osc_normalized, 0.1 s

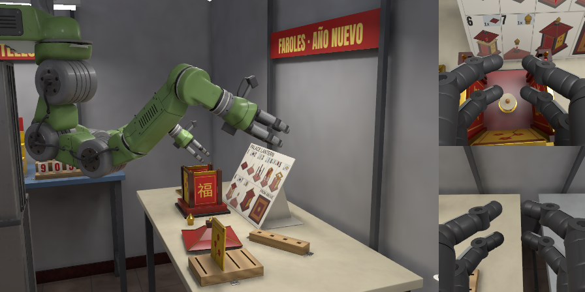R 546 -448 435, 87 0 -50, 0 -100 0, 18, tips 18 -17 147, 18 17 146, -18 17 146, -18 -17 147. L 612 343 240, 71 -8 -70, -11 -99 1, 18, tips 18 17 147, 18 -17 147, -18 -17 147, -18 17 147. Base. Camera 76 -1325 576, 34 93 -17, 94 -35 -2

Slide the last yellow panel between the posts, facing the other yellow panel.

[0.000, 0.000, 0.000, 0.000, 0.000, 0.000, 0.72, 0.000, 0.000, 0.000, 0.000, 0.000, 0.000, 0.000, 0.000, 0.000, 0.000, 0.000, 0.000, 0.015, -0.142, -0.003, -0.002, 0.005, -0.061, 0.72, 0.000, 0.000, 0.000, 0.000, 0.000, 0.000, 0.000, 0.000, 0.000, 0.000, 0.000, 0.000, 0.000, 0.000, 0.000]
